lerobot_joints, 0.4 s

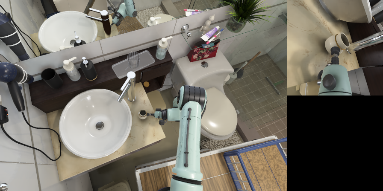R joints 113 86 -4 82 82 79 -49, 228 -529 35, 91 -29 -28, 9 -53 85, 0. Camera 375 -238 1070, -14 -37 -92, -97 23 5
{"j1.pos": 113.1, "j2.pos": 85.7, "j3.pos": -3.6, "j4.pos": 82.0, "j5.pos": 81.7, "j6.pos": 78.9, "j7.pos": -49.4, "grip.pos": 0}

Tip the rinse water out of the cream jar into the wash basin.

{"j1.pos": 113.4, "j2.pos": 83.5, "j3.pos": -3.7, "j4.pos": 84.1, "j5.pos": 81.4, "j6.pos": 79.5, "j7.pos": -49.3, "grip.pos": 0}
